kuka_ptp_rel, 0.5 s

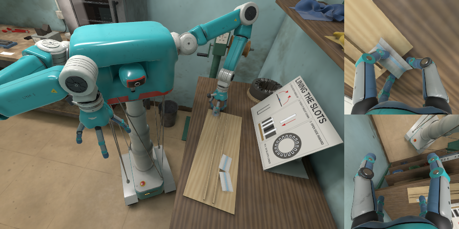R joints 84 43 -53 107 97 -107 -8, 401 -124 1185, 0 0 -100, 0 100 0, 126, tips 0 -73 123, 72 0 123, 0 72 123, -72 0 123. L joints 29 116 -95 137 -133 22 -73, 143 474 916, 11 -9 -99, -59 -80 0, 29, tips 0 22 124, 41 0 122, 0 -20 124, -101 0 103. Torso joints 558. Base. Camera 767 -35 1605, -66 24 -71, 31 95 3

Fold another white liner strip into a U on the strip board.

R: PTP_REL {A1 0.02, A2 -0.02, A3 0.00, A4 0.05, A5 0.01, A6 -0.01, A7 0.08}
L: PTP_REL {A1 3.92, A2 -4.42, A3 5.72, A4 3.56, A5 7.23, A6 23.45, A7 0.91}
L: GRIP(27.5)
